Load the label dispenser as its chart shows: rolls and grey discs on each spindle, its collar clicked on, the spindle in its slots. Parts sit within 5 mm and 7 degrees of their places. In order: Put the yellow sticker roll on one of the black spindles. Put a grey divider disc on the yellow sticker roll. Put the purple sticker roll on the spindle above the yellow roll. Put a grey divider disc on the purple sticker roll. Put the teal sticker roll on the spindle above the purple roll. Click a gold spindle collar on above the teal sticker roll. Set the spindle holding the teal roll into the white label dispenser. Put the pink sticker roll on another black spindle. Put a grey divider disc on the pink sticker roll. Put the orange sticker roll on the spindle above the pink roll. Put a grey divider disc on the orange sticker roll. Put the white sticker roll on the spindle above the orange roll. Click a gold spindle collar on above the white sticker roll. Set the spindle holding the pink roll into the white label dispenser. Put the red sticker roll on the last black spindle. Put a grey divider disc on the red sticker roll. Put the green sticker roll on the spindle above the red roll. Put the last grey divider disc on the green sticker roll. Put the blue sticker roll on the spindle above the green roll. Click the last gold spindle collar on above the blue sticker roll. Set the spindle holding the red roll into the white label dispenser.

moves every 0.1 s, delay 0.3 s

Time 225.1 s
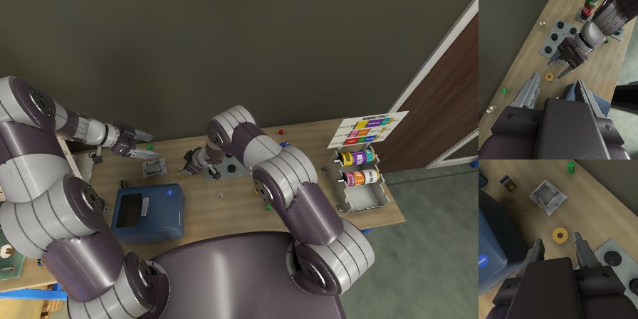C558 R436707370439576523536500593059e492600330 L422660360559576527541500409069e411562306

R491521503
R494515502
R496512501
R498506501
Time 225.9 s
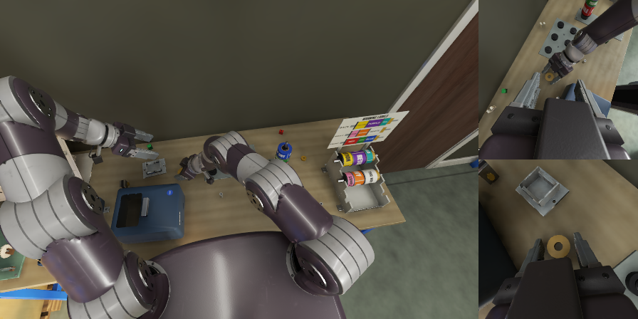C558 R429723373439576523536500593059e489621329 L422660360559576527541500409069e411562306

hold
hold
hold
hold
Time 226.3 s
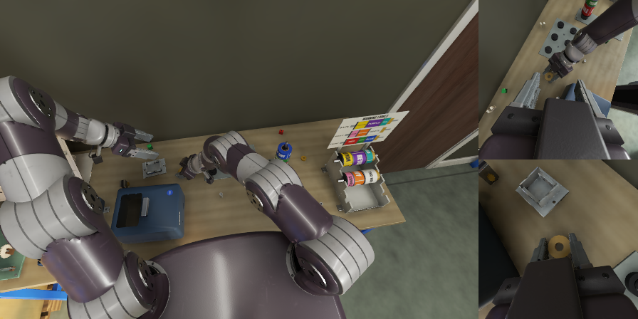C558 R429723373439576523536500593041e489621329 L422660360559576527541500409069e411562306

hold
hold
R502499498
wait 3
R504490499500501500500
R508480499500502500500
R518471500500506500500
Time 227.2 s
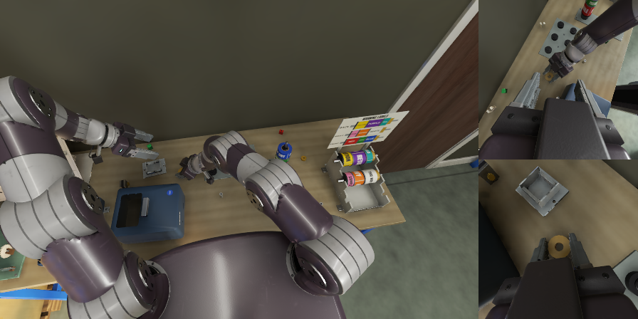C558 R429723373439576523536500593041e489621329 L422660360559576527541500409069e411562306

R529466502500510501500
R538465503500512500500
R543467503500513500500
R545469503500513500500
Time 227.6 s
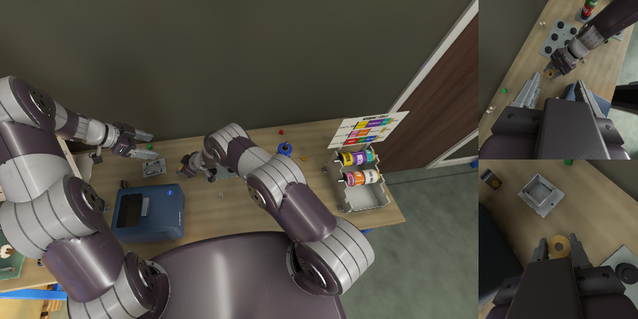C558 R433716373440576526540500592041e490612330 L422660360559576527541500409069e411562305

R547470504500513500500
R548471504500513499500
R548472504500514499500e522468500 Le500501500
R548474503500514500500
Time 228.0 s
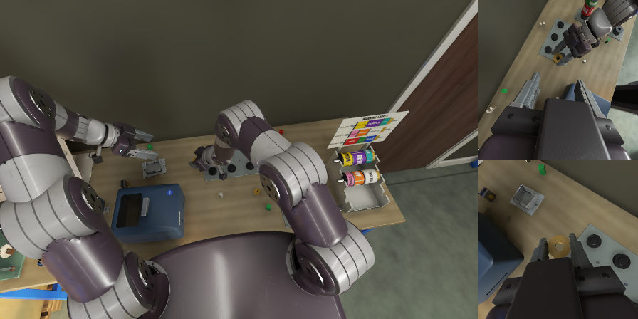C558 R450701375446575537557500582041e497594330 L422660360559576527541500409069e411562306

R549474503500514500500
R550475503500513500500
R551476504500513500500
R552477504500514500500
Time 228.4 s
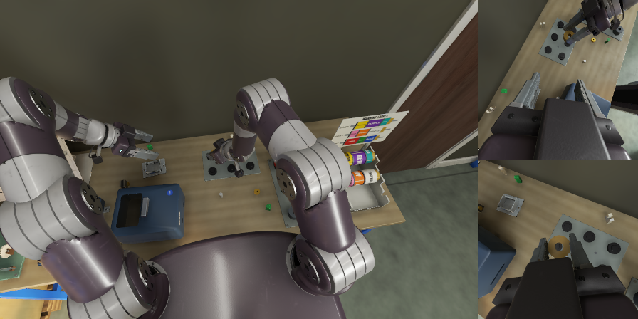C558 R471689377454575547572500569041e508580329 L422660360559576527541500409069e411562306

R552478503500514499500
R552480503500514499500
R553482504500514500500
R554484504500514500500
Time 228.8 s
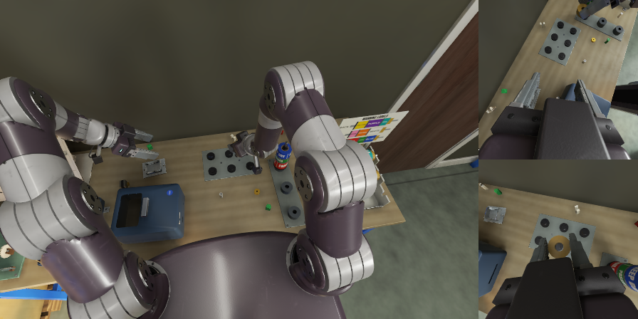C558 R493679379464575555584501554041e520569327 L422660360559576527541500409069e411562306

R554487503500514499500
R552494503500513499500
R548500503500512500500
R538503502501510500500
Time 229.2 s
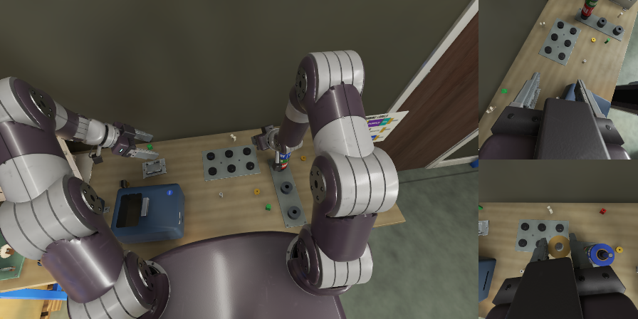C558 R515671381476575561593501536041e532562324 L422660360559576527541500409069e411562306

R525503501501507499500
R512501500500504499500
R504500499
hold
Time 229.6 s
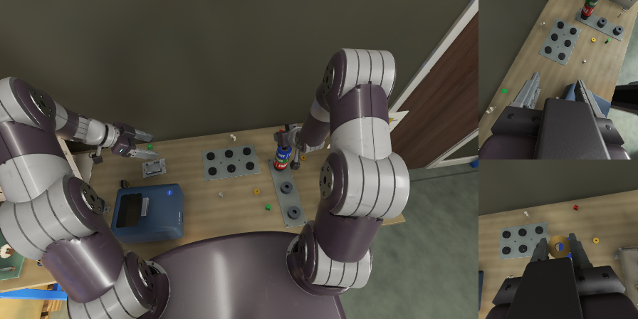C558 R535671382487575564598501519041e541561323 L422660360559576527541500409069e410562306

hold
hold
hold
R500499499
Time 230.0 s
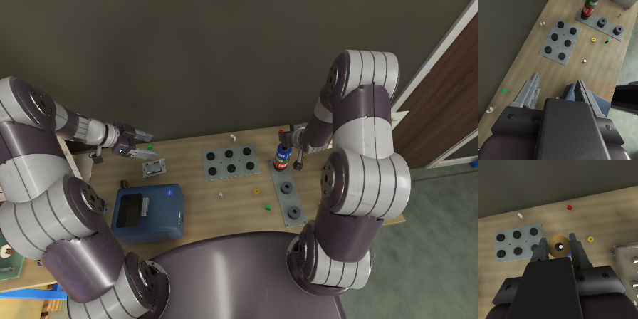C558 R538671383490576565599500516041e543562323 L422660360559576527541500409069e411562306

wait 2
R500505500501500501500
R500511500503500502500
R501513499506500502500
R501511499508500501500
R501510497
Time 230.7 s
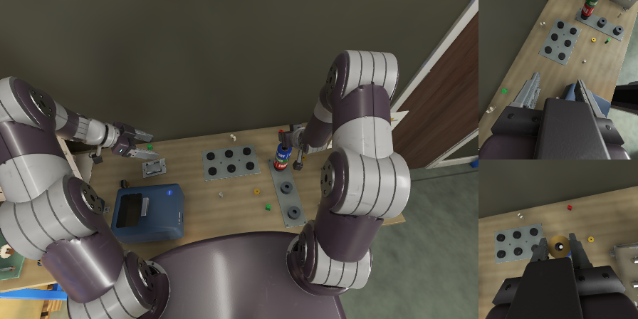C558 R538672383489575565599500516041e543563324 L422660360559576527541500409069e411562306

R501508497502500500500
R500506498
R500504499
R500503500
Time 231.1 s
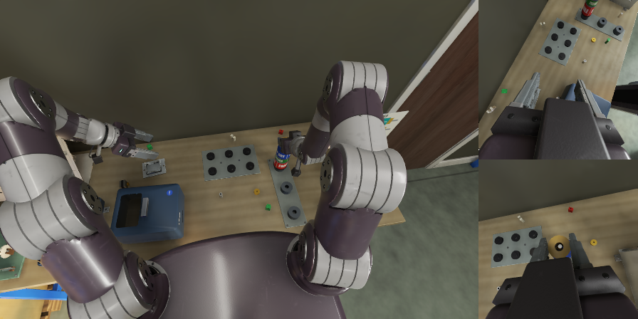C558 R538678382488569571599501516041e544570327 L422660360559576527541500409069e411562306

R500502502499500500500
R500503501495500500500
R500504499492500499500
hold
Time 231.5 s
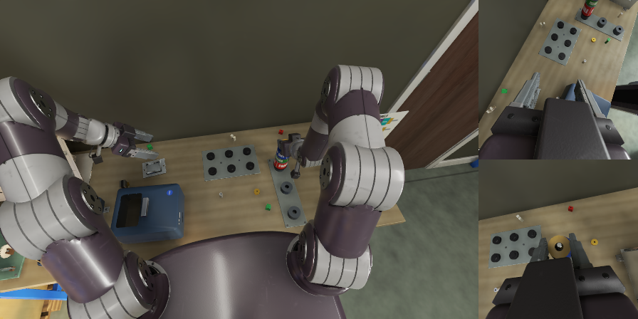C558 R538680382488569572599501516041e544572329 L422660360559576527541500409069e411562306

R500500499498500499500
hold
R500499499
R500500499
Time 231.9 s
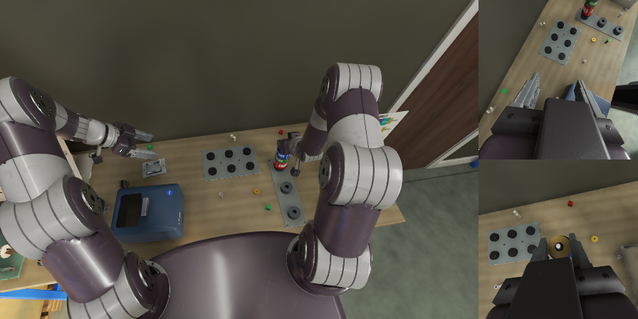C558 R538682383489574566599501516041e544571329 L422660360559576527541500409069e411562306

R500503499499500501500
R500506499498500501500
R501508499
R500508499
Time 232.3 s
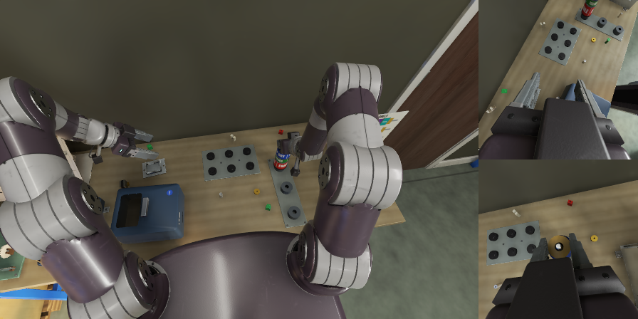C558 R538682383489575565599500516041e543571329 L422660360559576527541500409069e411562306

R500511498
R499514499
R499515499
R499514499
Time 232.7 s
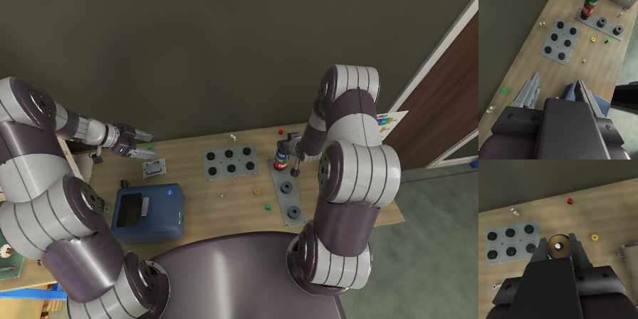C558 R538684384489575565599501516041e544573331 L422660360559576527541500409069e411563307

R500508499
R500502499
R499498499
R499496498
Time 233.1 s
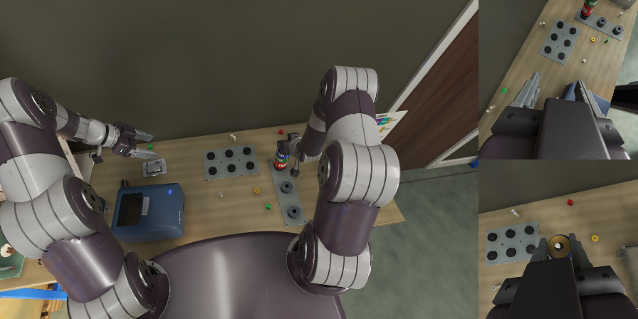C558 R539684385489574566599501516041e544574332 L422660361559576527541500409069e411563308

hold
hold
hold
hold
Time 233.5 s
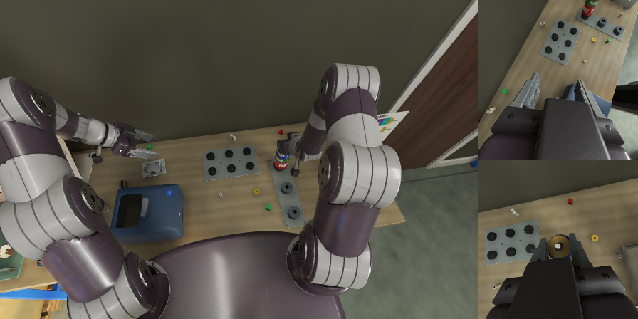C558 R538684383489576564599501516041e543572329 L422660359559576527541500409069e411562305

hold
R499500498
R499501498498500501512
hold
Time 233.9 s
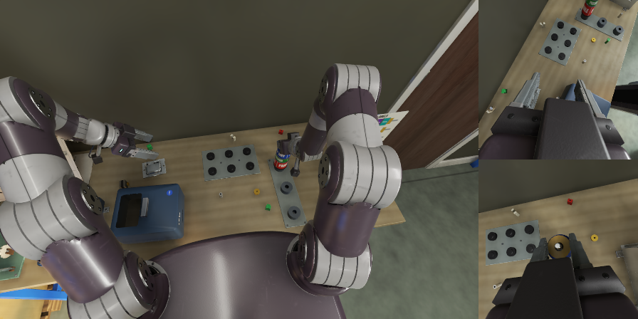C558 R538684383489576565599501516041e543572329 L422660360559576527541500409069e411562305

hold
hold
hold
hold
R500499498
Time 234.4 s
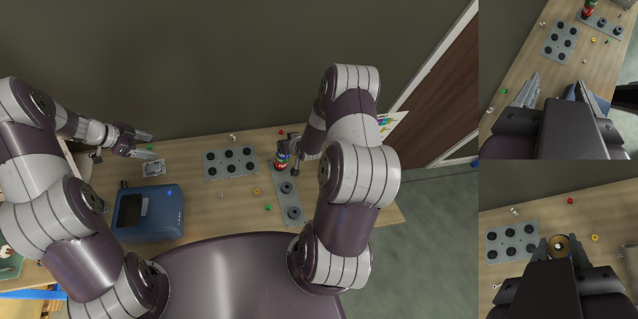C558 R538684383489576564599501516041e543572330 L422660360559576527541500409069e410562305

hold
hold
hold
R501493493
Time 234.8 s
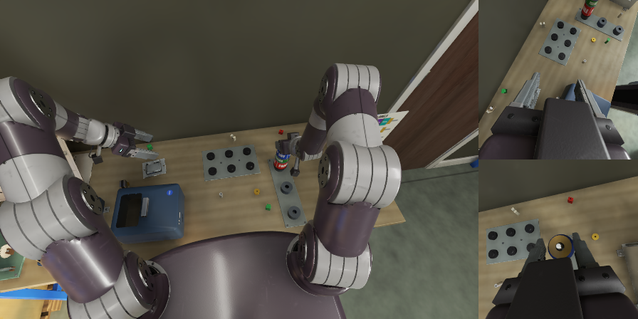C558 R538684383489577563599502516053e544572330 L422660360559576527541500409069e411562306

R502487486501500500500
R502487481502501500500
R501492478503502500520
R499505475506505500500
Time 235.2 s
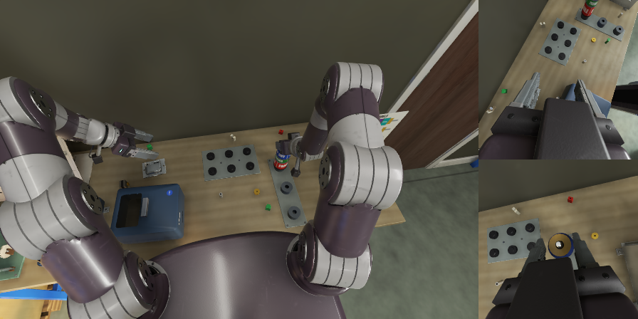C558 R538682381489577563599502516053e544571329 L422660360559576527541500409069e411562305

R497518473509508500500
R496530473511509500500
R497537477512510499500
R499538488512510499500e479565516 Le500501501
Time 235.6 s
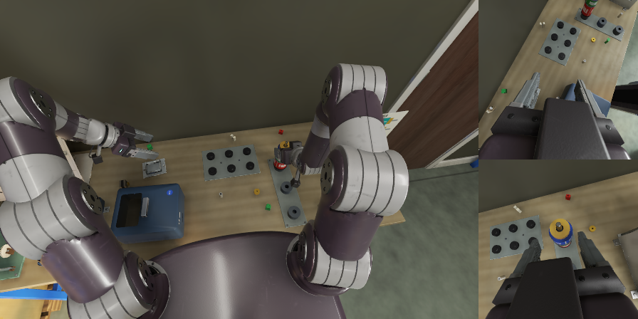C558 R538682372492572569599501510073e543570326 L422660360559576527541500409069e411562306

R500535500511509500500
R501525507508506500500
R502514510505504500500
R501506506503503500500
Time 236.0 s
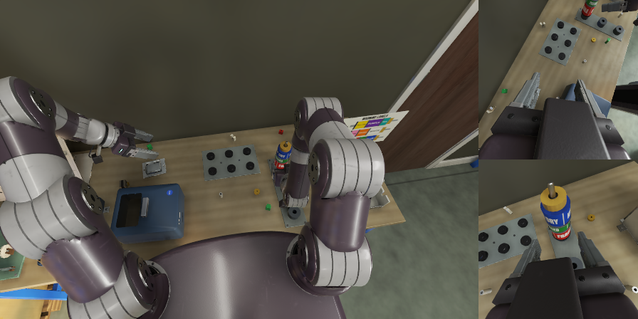C558 R537698364504559581600500496073e537593333 L422660360559576527541500409069e411562306

R500502501501501500500
hold
hold
R501503505
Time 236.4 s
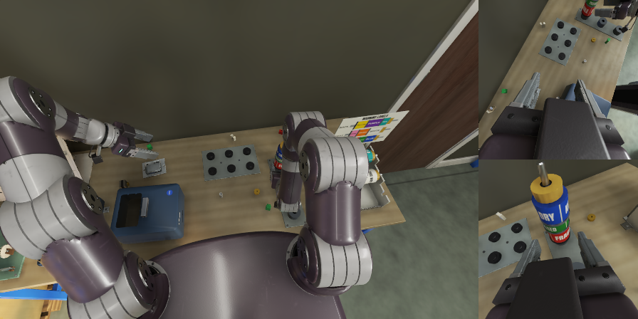C558 R538704367508553585599500490073e532606334 L422660360559576527541500409069e411562306

R502507511
R502511517
R502513521
R502512519
R502510515
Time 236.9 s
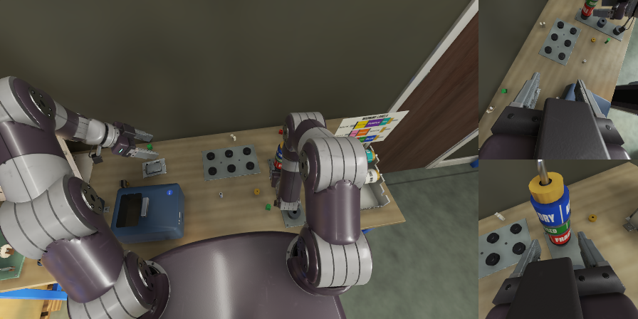C558 R538705370508553585600500490073e533607335 L422660360559576527541500409069e411562306

R502507511
R501505508
R501502504
hold
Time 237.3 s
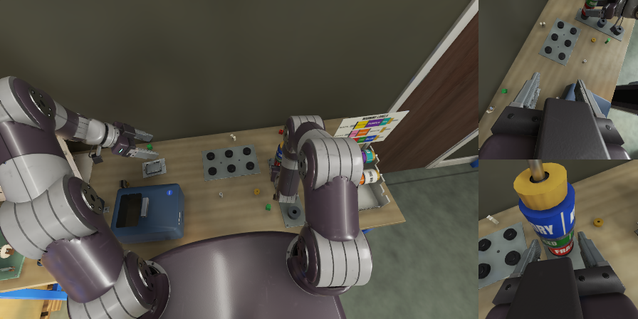C558 R538711379508553584600500490073e534612336 L422660360559576527541500409069e411562305

hold
R500499499500500500471
R500499499
hold
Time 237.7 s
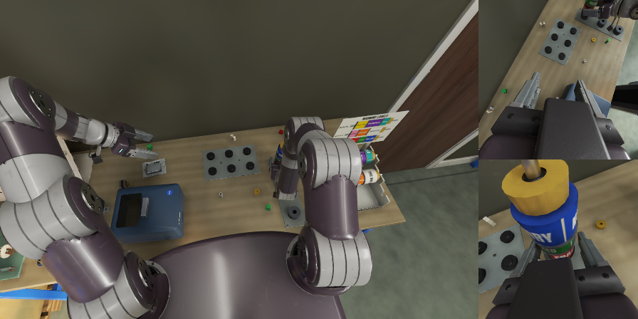C558 R539713381508553584600500490073e534613336 L422660360559576527541500409069e411562306

hold
hold
hold
R500490499
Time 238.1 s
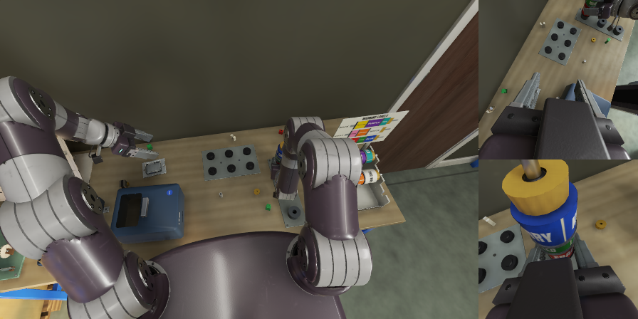C558 R539713381508553584600500490053e534613337 L422660360559576527541500409069e411562306

R501480499500501501500
R501468498498502504500
R503459496496503508500
R506458493494505512500
R510460490493506514500
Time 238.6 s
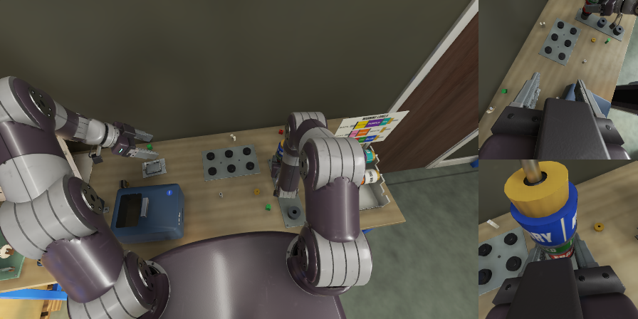C558 R539707381508554584599502489053e534609336 L422660359559576527541500409069e411562305

R515464486492506515500
R520469482492506515500
R524474479492506515500
R527480476491506515500
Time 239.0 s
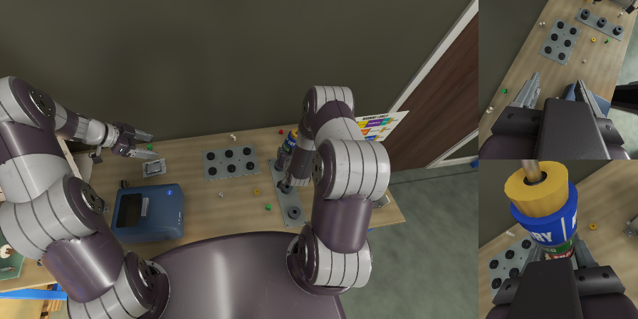C558 R542690378503564577596518481053e539586333 L422660360559576527541500409069e411562306

R530485475491506515500
R532490473492506515500
R533494472492507515500
R532498473491507514500
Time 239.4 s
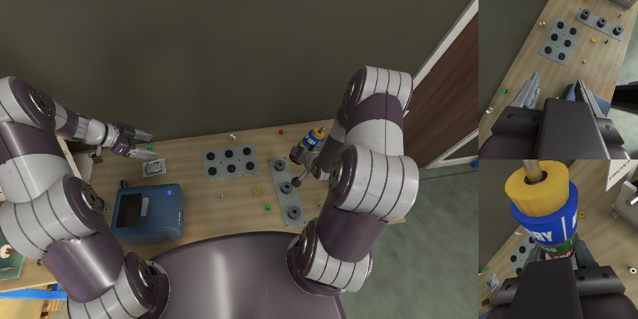C558 R551681370495572569589534470053e553570324 L422660360559576527541500409069e410562306

R532501473491506514500
R533502473492506515500
R533504474492507515500
R533507475491506514500
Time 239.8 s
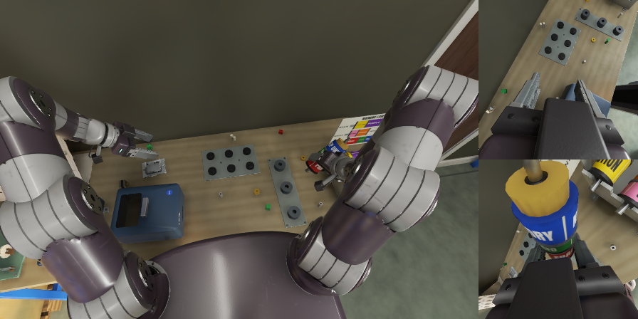C558 R567679357483579558575549455053e569564315 L422660360559576527541500409069e410562306

R532509475491506514500
R532510475491507515500
R533512477491506514500
R533514478492506514500
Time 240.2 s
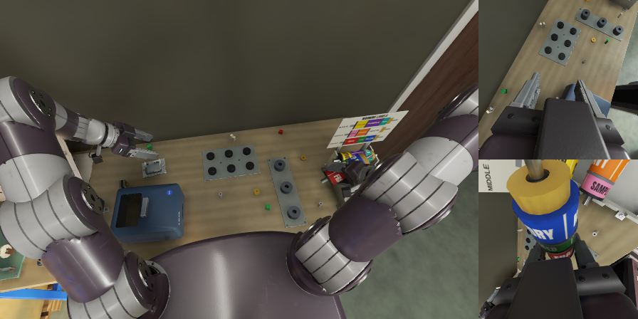C558 R579681347471581551560557443053e585566308 L422660360559576527541500409069e410562306

R532516480492506514500
R530518483491506514500
R527522491491506514500
R522523499492506513500
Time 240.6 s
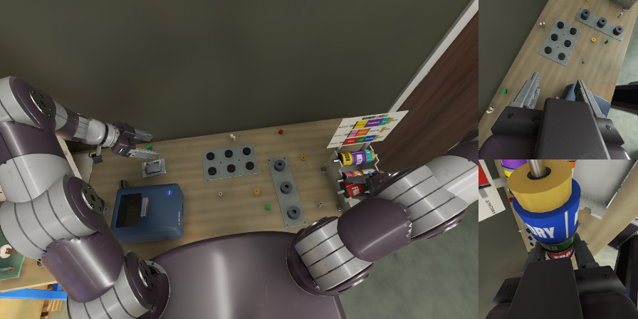C558 R594687337457579543540560431053e599575301 L422660360559576527541500409069e410562306

R515520503493505510500
R509514504495504506500
R503506503498502503500
R500500501
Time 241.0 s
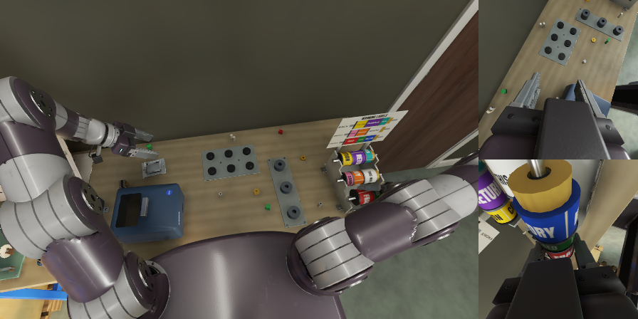C558 R606698334442573536519555419053e607593298 L422660360559576527541500409069e410562306

hold
hold
hold
hold
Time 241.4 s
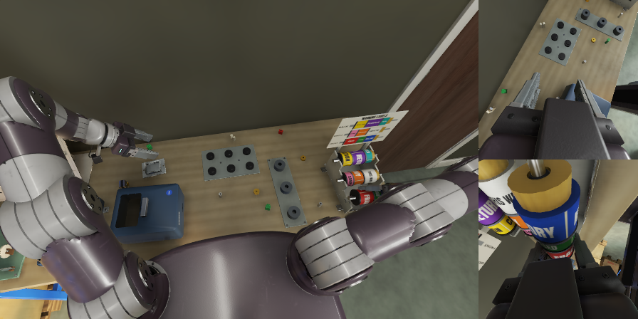C558 R608701335440571535514553417053e609601299 L421660360559576527541500409069e410562306

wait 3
R499498500501501498500
R500500502501501497500
R501502503501500496500
R501503503501500495500
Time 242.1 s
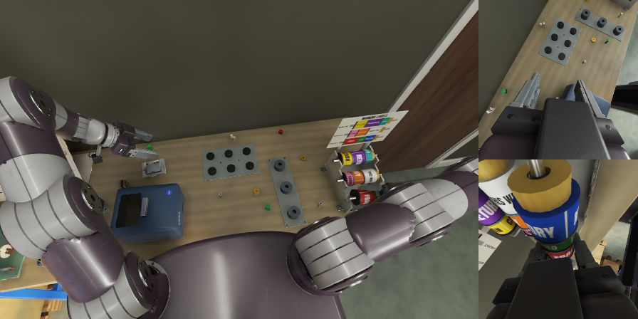C558 R608701335440571536514554417053e609601299 L422660360559576527541500409069e410562306

R500502502
R499502501
R500503500
R499504499
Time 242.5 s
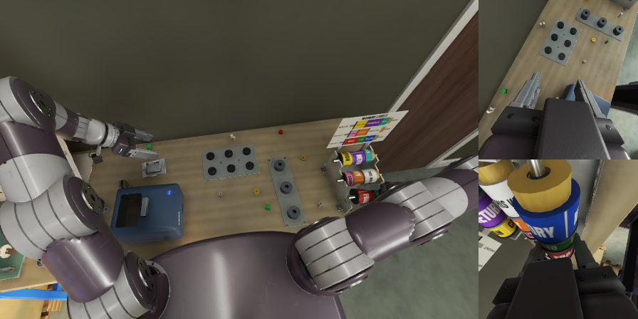C558 R608702337444574537517554417053e608600300 L422660360559576527541500409069e410562306

R498504499
R498503499
R499503499
R499504499
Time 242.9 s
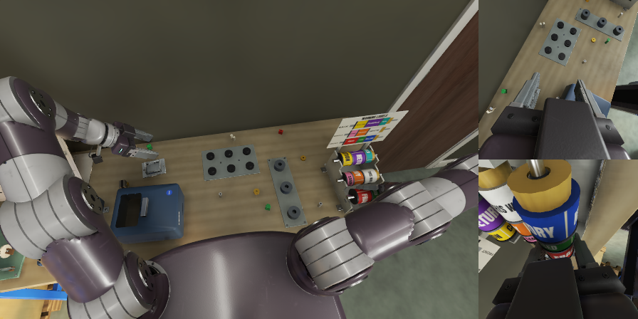C558 R608704337444574537517554417053e608602300 L422660360559576527541500409069e410562306

R499504499
R500503500
R500503501
R499503500
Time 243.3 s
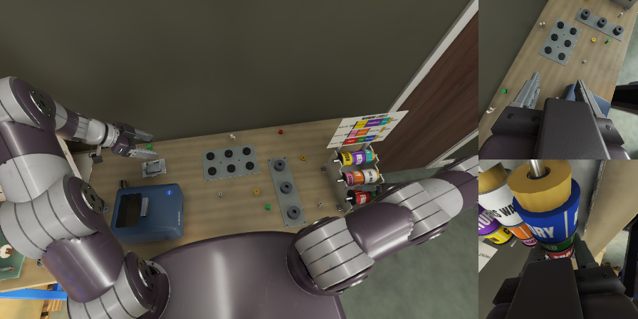C558 R608707338444574537517554417053e608604300 L422660360559576527541500409069e410562306

R499503500
R500503499
R500504499
R500504499
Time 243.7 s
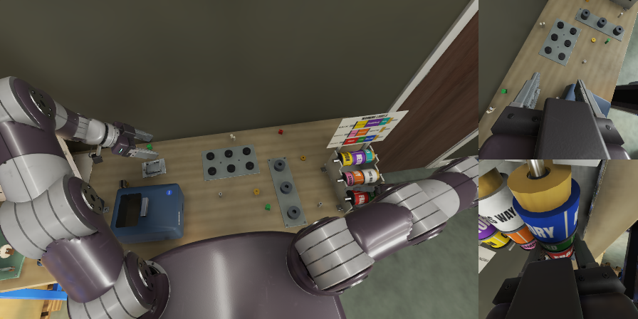C558 R608709338444574537517554417053e608607301 L422660360559576527541500409069e410562306

R499503499
R499503499
R500504499
R500504499
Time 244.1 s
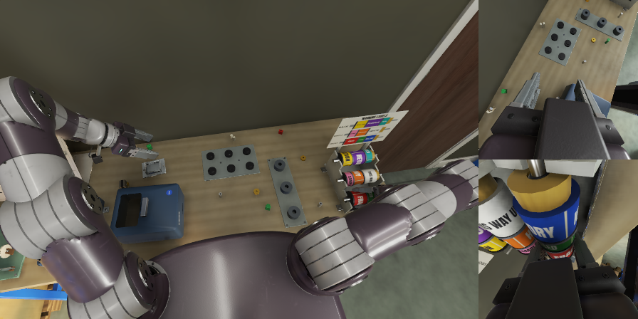C558 R608712338444574537517554417053e608609301 L422660360559576527541500409069e410562306

R499503498500500499500
R500502499
hold
R499498499
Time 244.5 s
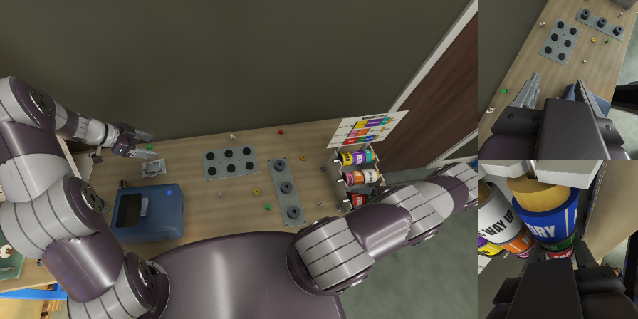C558 R608714338444574537517554417053e608612301 L422660360559576527541500409069e410562306

R500498499
R500498499
hold
hold
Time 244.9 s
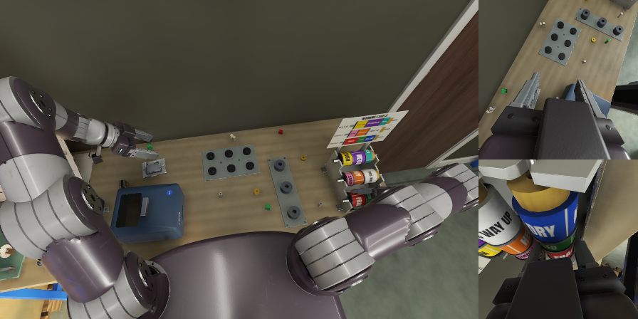C558 R608715339444574537517554417053e609612301 L422660360559576527541500409069e410562306

hold
R499499499500500500511
hold
R500499499
R500499499
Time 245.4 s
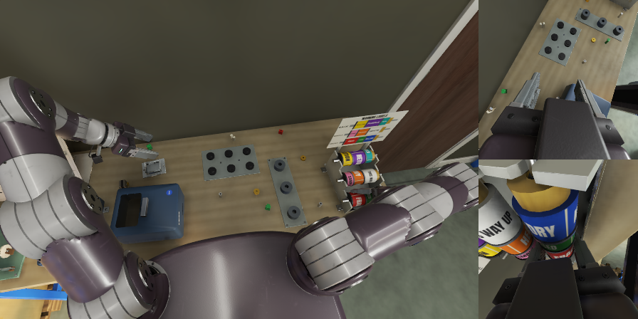C558 R608715338445575537517553417053e608612301 L422660360559576527541500409069e410562306

hold
hold
hold
hold
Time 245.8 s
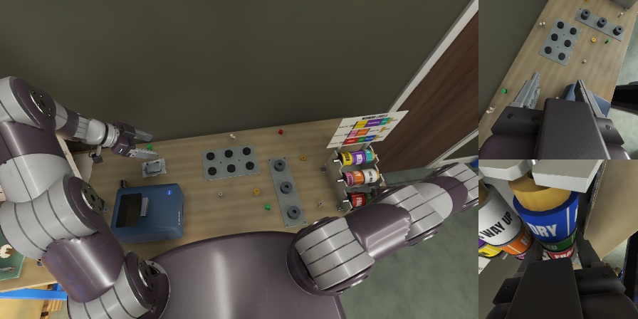C558 R608715339445575537517553417064e608612301 L422660360559576527541500409069e410562306

R504493496
R509485492501500500510
R514475487
R517467482
R518462479
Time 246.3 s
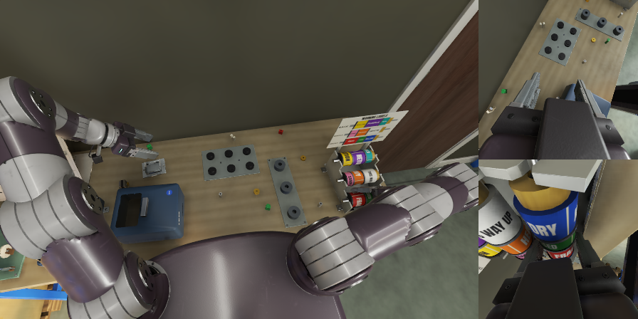C558 R609714338445575537517553417064e609611301 L422660360559576527541500409069e410562306

R516459477
R514460478
R512464480
R509472484
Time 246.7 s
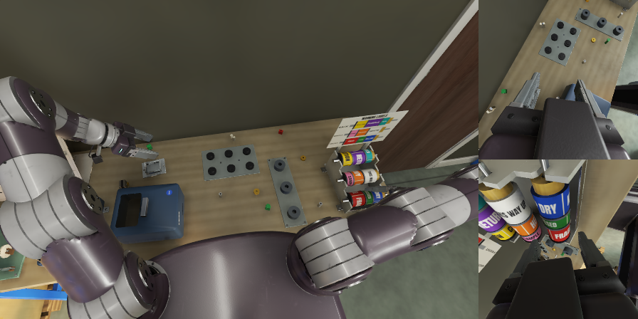C558 R615703332445575538517554418074e611601294 L422660360559576527541500409069e410562306

R505481489
R502490494
hold
hold
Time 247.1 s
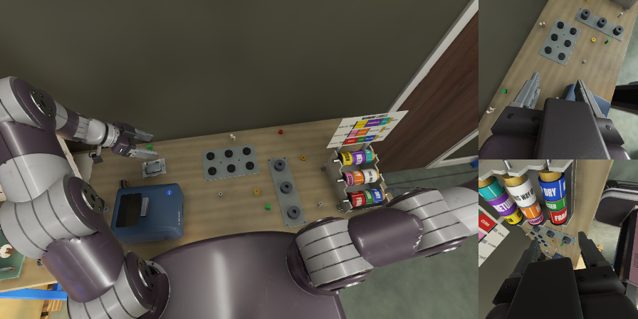C558 R622686323445575538517554418074e611590288 L422660360559576527541500409069e410562306

hold
hold
hold
hold
